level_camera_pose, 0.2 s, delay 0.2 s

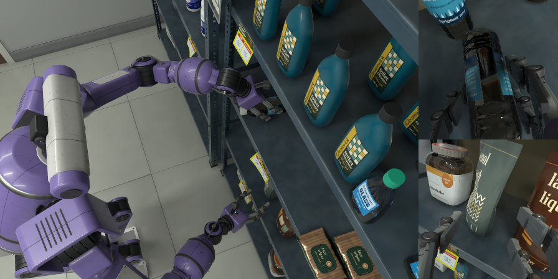R 173 1397 477, 72 31 62, 65 0 -76, 80. L 210 1087 745, 64 76 12, 18 0 -98, 63. Camera 2027, -1 88 48, 100 2 0
R543849369572531562565500424080 L552772436564576512518500402063

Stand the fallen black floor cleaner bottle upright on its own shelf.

L552770436564576512518500402040
